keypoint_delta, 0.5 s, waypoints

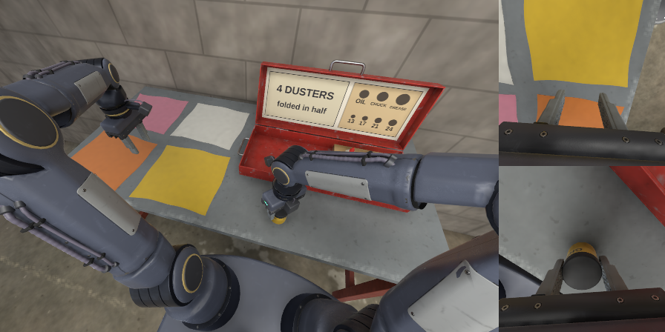R 91 547 252, 0 100 0, 87 -1 49, 51. L -351 449 439, 0 100 0, -27 0 -96, 49. Base. Camera 591, 0 79 61, 100 0 0

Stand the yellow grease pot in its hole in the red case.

R511411505503500502495500498 L500500500500500500500500500 B500500500
